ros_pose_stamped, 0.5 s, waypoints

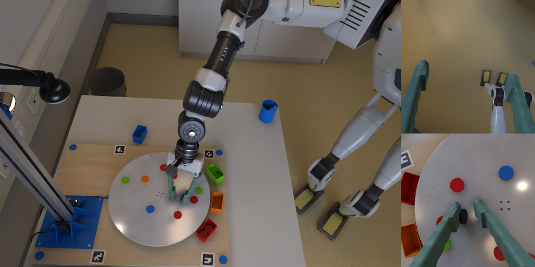R 792 -335 81, 38 22 -90, 50 -87 0, 20. L 525 401 289, 0 0 -100, 0 -100 0, 124. Camera 1047 -36 950, -44 -40 -81, -72 69 5
right_pose: {position: {x: 0.7924, y: -0.3347, z: 0.0806}, orientation: {x: -0.941, y: -0.252, z: -0.218, w: 0.058}}
right_gripper: {position: 0.0196}
left_pose: {position: {x: 0.5248, y: 0.4011, z: 0.2894}, orientation: {x: 1.000, y: 0.000, z: 0.000, w: 0.000}}
left_gripper: {position: 0.1240}

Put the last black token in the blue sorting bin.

right_pose: {position: {x: 0.7915, y: -0.3340, z: 0.0778}, orientation: {x: -0.941, y: -0.251, z: -0.219, w: 0.057}}
right_gripper: {position: 0.0000}
left_pose: {position: {x: 0.5253, y: 0.4010, z: 0.2893}, orientation: {x: 1.000, y: 0.000, z: 0.000, w: 0.000}}
